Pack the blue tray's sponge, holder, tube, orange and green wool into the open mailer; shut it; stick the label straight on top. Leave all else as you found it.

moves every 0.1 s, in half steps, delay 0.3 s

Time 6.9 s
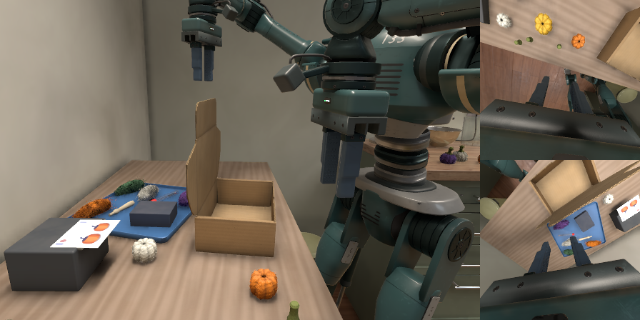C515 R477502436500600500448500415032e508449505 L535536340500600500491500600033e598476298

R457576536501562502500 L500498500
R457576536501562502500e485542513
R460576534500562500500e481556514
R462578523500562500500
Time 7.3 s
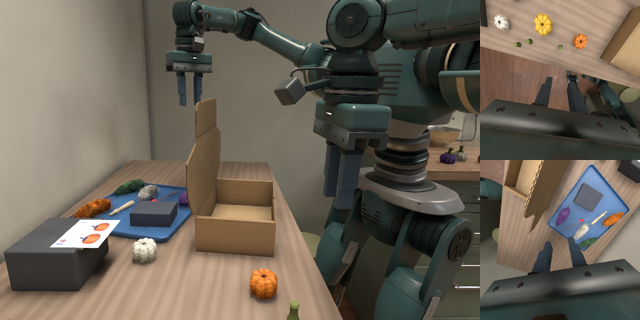C515 R467518445501600500415500448031e505456508 L535538340500600500492500600030e598477298

R464580511501562502500
R468582494500560503500
R473584483500560503500e476548470
R476580480501558502500
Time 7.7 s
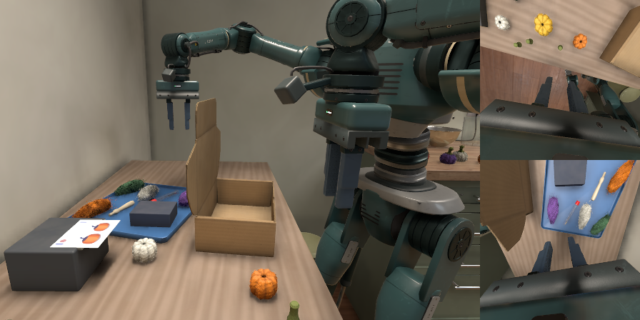C515 R458536451501600500400501494031e501466508 L535538340500600500492500600030e598476298

R477574482500554500500
R484554485498540501500
R490536490498526501500
R495516496501512502500
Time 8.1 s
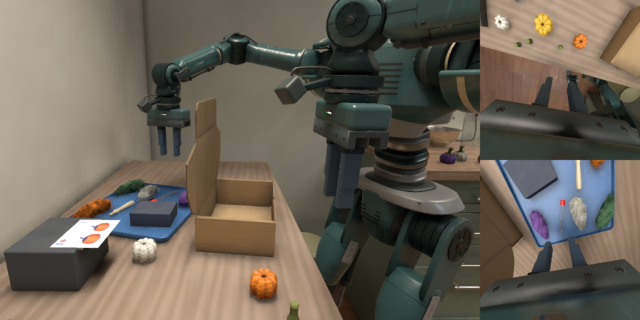C515 R452554447500600501408500538031e496475501 L535538340500600500492500600030e598476298

R499504498
hold
hold
hold
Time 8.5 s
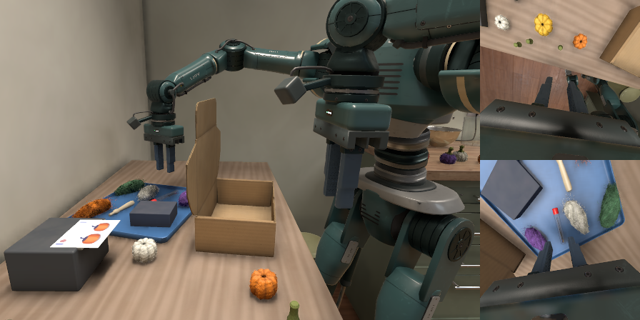C515 R450561445500600501416500554031e495478498 L535538340500600500492500600030e598476298

R501516502500502500497
R501534502
R502556503500502500500
R502570503498502501500
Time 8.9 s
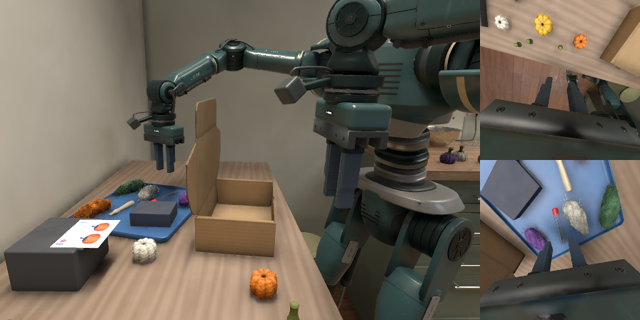C515 R450562445500600501416500554030e495478498 L535538340500600500492500600030e598476298

R504572502
R502562499
R500542500500500500500
R498522501
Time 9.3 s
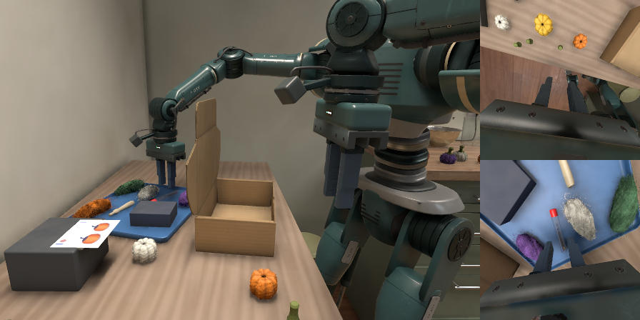C515 R450576446500600500417500555028e494486496 L535538340500600500492500600030e598476298

R500508500
hold
hold
R500502500500500500481
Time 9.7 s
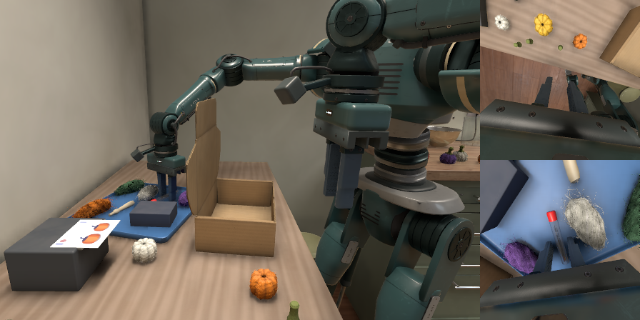C515 R450582446500600500417500555028e494490494 L535538340500600500492500600030e598476298

hold
hold
L500500500
hold
hold
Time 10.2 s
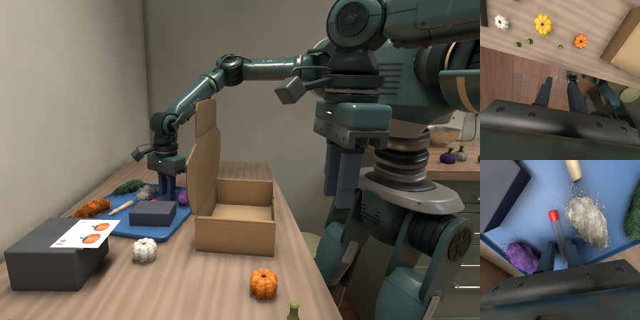C515 R450582446500600500417500555014e494490494 L535538340500600500492500600030e598476298

R500496500500500500496
R500488500
R500468500
R500444500
R500428500
R499420498e505452511
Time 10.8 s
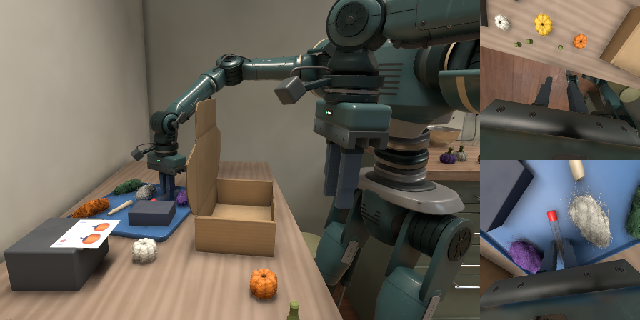C515 R451580446500600500417500555013e494488496 L535538340500600500492500600030e598476298

R499430498
R500450500
R500472500
R500488500
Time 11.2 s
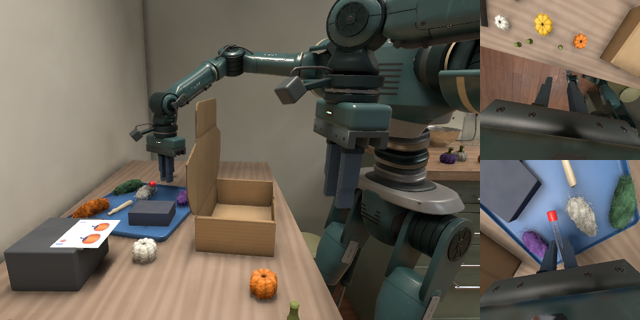C515 R450564446499600500417500555013e495478499 L535538340500600500492500600030e598477298

hold
hold
hold
R511496509
